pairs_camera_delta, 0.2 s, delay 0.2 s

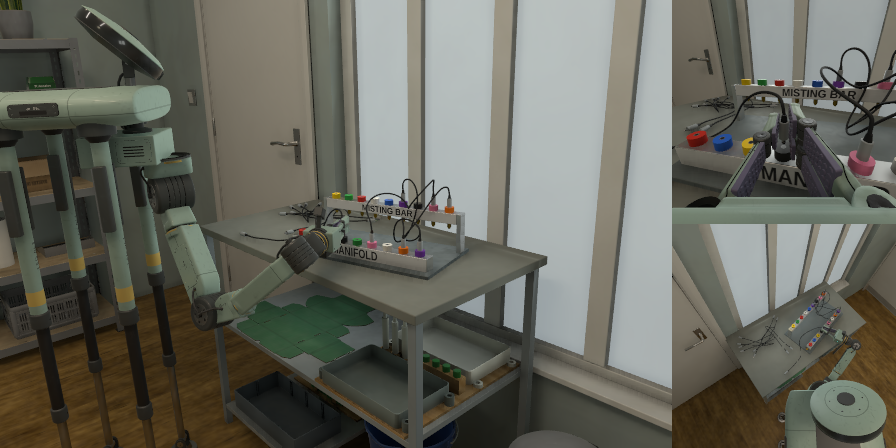R 14 2 1501, 41 -29 87, 91 8 -40, 11. Base. Camera 1313, -4 -96 -27

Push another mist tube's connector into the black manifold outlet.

position x=+0 y=+13 z=+4 rotation rx=+0.2 ry=+0.0 rz=-0.2 grip=-11 | base forward=+0 left=+0 turn_left=+0.0
